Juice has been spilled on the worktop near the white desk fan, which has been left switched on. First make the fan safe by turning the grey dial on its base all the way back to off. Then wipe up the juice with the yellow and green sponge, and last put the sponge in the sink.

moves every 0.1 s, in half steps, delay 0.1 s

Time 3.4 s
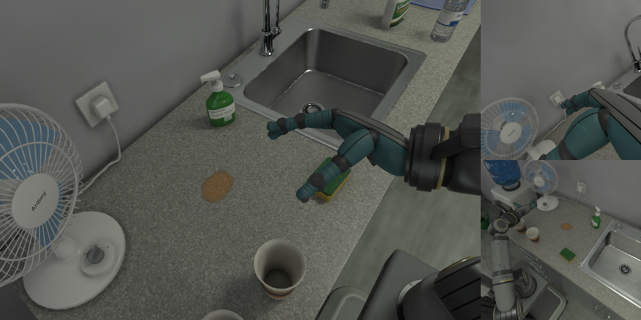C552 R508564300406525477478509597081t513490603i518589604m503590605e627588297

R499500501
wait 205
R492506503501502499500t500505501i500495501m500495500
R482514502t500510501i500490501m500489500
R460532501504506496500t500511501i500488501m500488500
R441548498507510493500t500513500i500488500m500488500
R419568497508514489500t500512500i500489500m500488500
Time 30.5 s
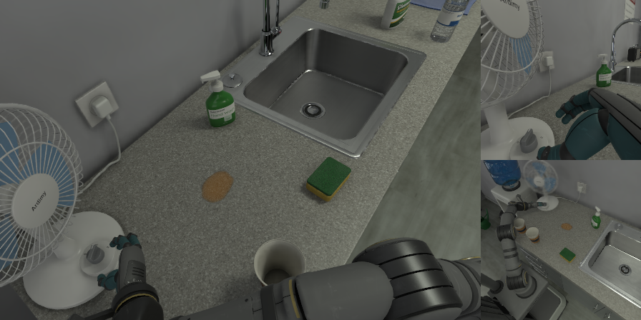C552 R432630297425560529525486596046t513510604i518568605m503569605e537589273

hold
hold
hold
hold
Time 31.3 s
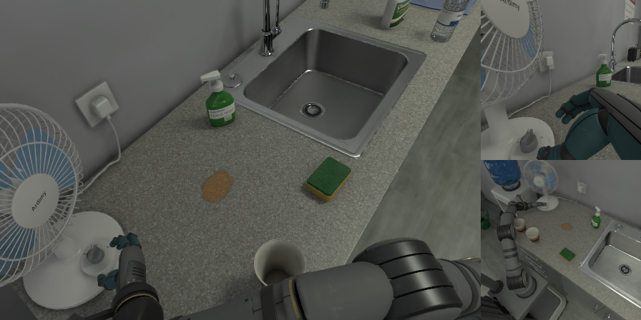C552 R432630297425560529525486596046t513510604i518568605m503569605e537589273

hold
hold
hold
hold
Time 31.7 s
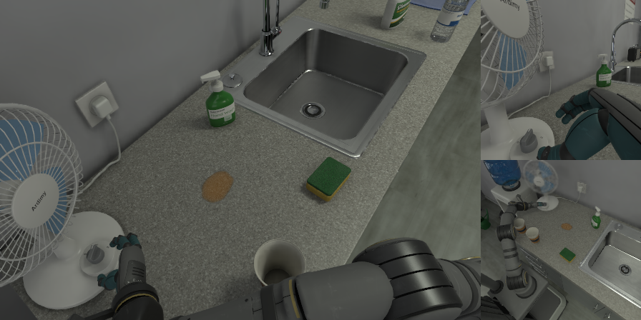C552 R432630297425560529525486596046t513510604i518568605m503569605e537589273

hold
hold
hold
hold
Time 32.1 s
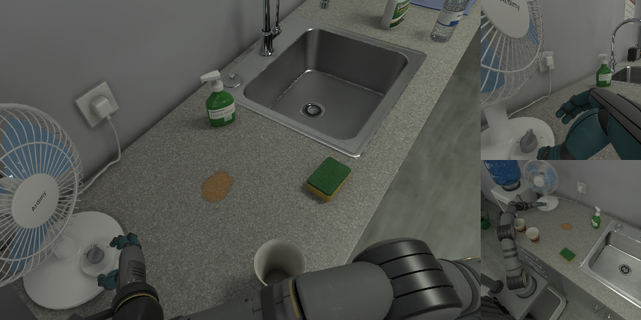C552 R432630297425560529525486596046t513510604i518568605m503569605e537589273

hold
hold
hold
hold
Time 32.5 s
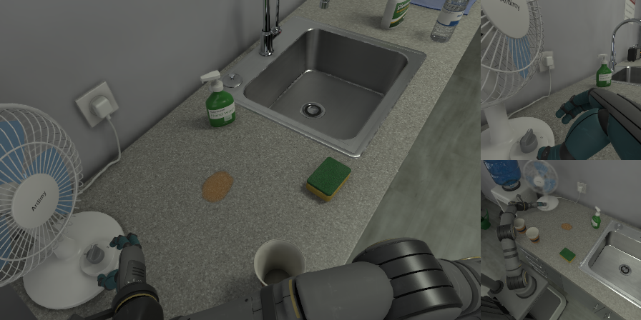C552 R432630297425560529525486596046t513510604i518568605m503569605e537589273

hold
hold
hold
hold
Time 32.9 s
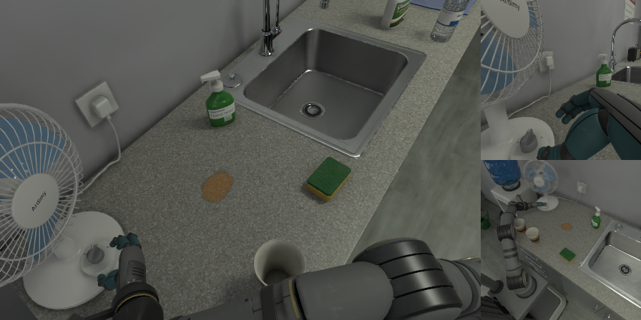C552 R432630297425560529525486596046t513510604i518568605m503569605e537589273

hold
hold
hold
hold
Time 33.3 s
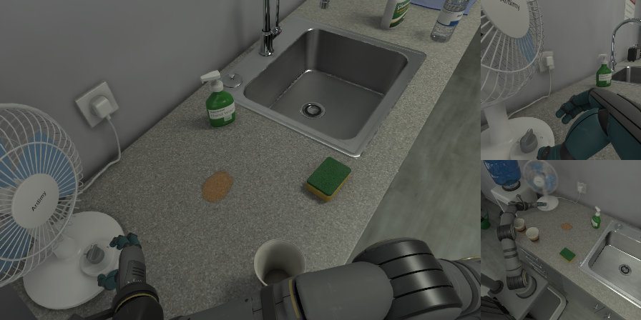C552 R432630297425560529525486596046t513510604i518568605m503569605e537589273

hold
hold
hold
hold
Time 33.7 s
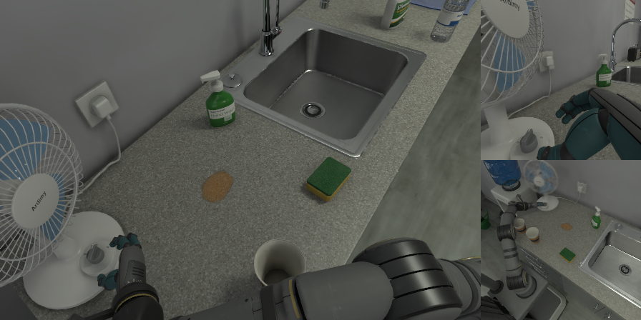C552 R432630297425560529525486596046t513510604i518568605m503569605e537589273

hold
hold
hold
hold
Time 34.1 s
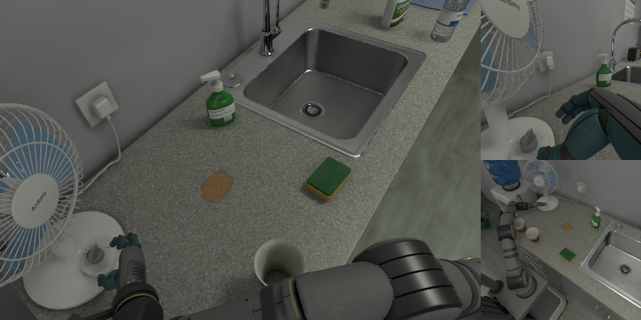C552 R432630297425560529525486596046t513510604i518568605m503569605e537589273

hold
R494502506t500501500
R485508510t500507500i500496500m500498500
R466516520500498500500t500502500i500498500
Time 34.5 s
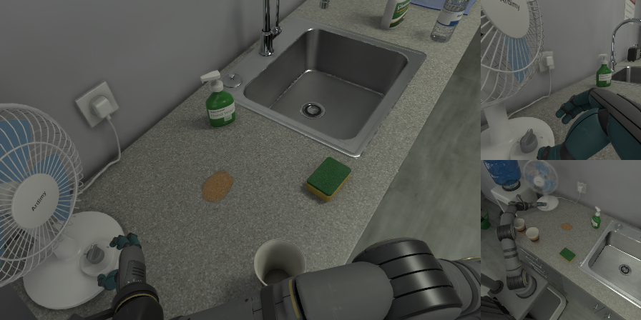C552 R432630297425560529525486596045t513510604i518568605m503569605e536589273

R451524530t500506500i500496500m500498500
R437532539501496501500t500499500i500499500
R428540542501494501500i500501500
R440546536i500501500
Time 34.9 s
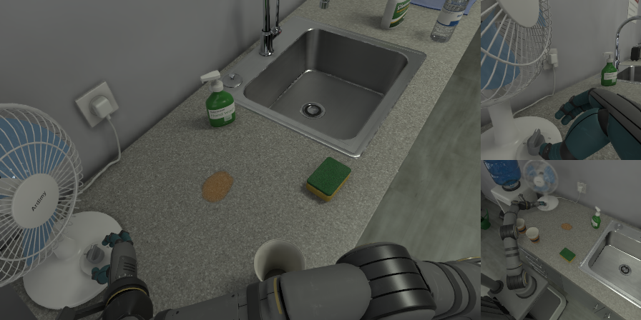C552 R425633301425560528525486596038t513515604i518565605m504567605e532595274

R454550528
R473546516t500499500
R487538510500498500500
R496524504
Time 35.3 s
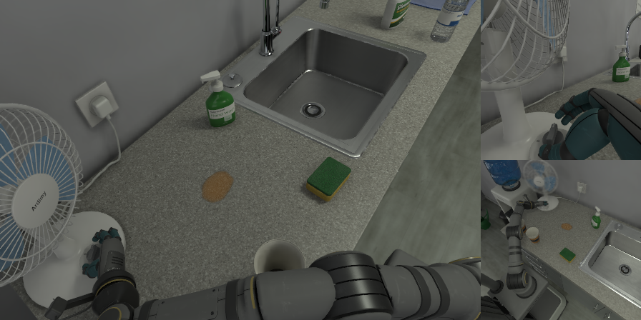C552 R417640305425560527523485596041t513513604i518566605m504567605e525605275

hold
hold
hold
hold
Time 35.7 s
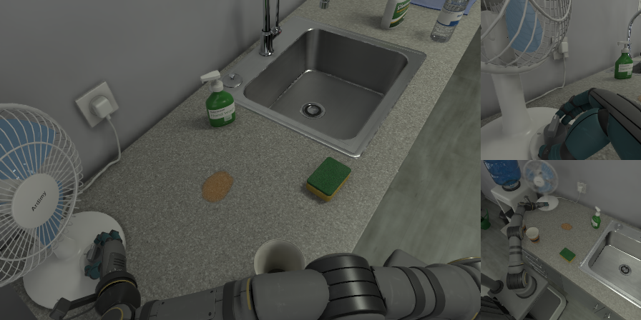C552 R416643305424560526522485596041t513513604i518566605m504567605e524606275

hold
hold
hold
hold
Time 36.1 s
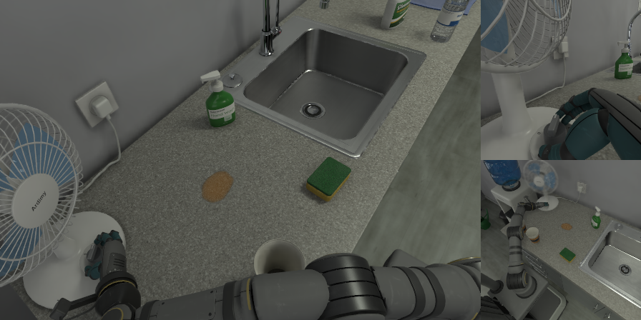C552 R416643305424560526522485596041t513513604i518566605m504567605e524606275

hold
hold
hold
hold
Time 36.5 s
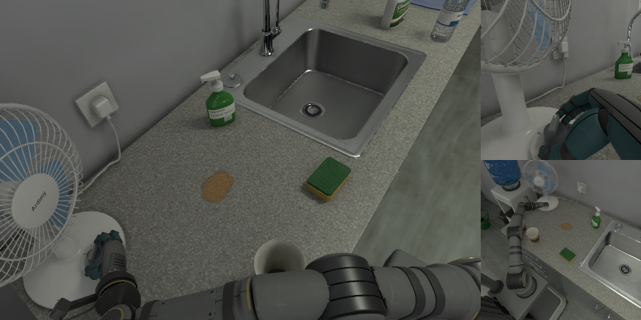C552 R416643305424560526522485596041t513513604i518566605m504567605e524606275

hold
hold
hold
hold
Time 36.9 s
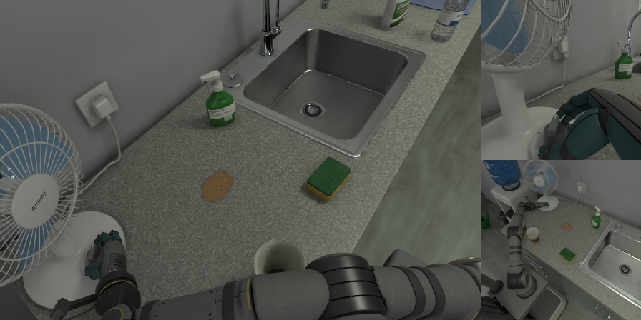C552 R416643305424560526522485596041t513513604i518566605m504567605e524606275

hold
hold
hold
hold
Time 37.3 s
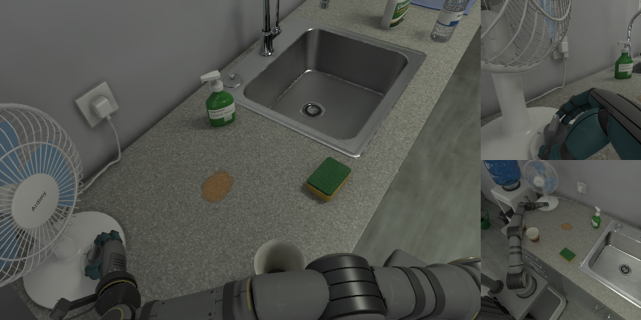C552 R416643305424560526522485596041t513513604i518566605m504567605e524606275

hold
hold
hold
hold
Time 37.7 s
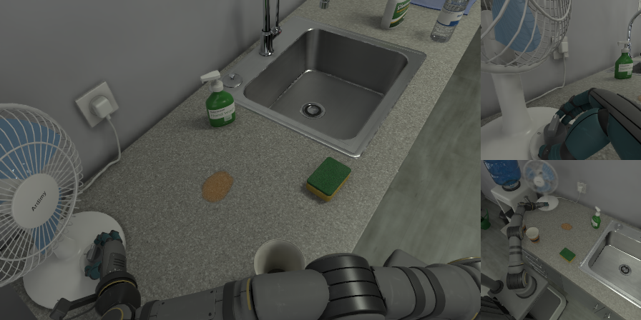C552 R416643305424560526522485596041t513513604i518566605m504567605e524606275

hold
hold
hold
hold
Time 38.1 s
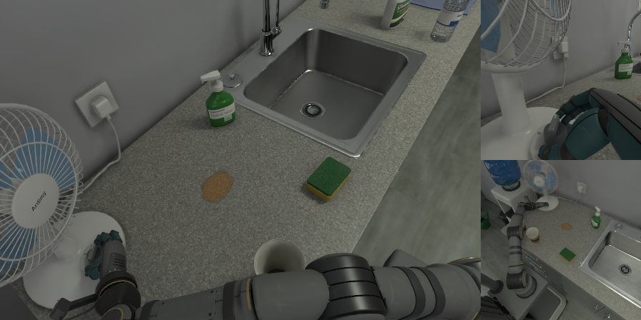C552 R416643305424560526522485596041t513513604i518566605m504567605e524606275

hold
hold
hold
hold
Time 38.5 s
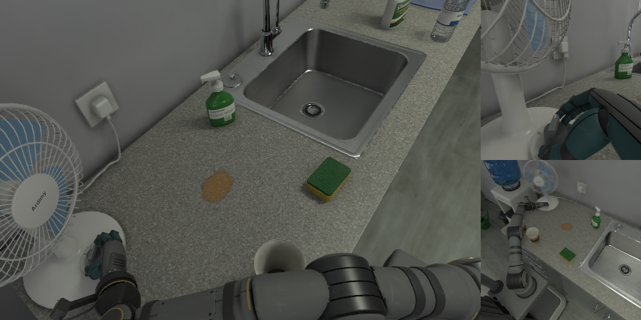C552 R416643305424560526522485596041t513513604i518566605m504567605e524606275

hold
hold
hold
hold
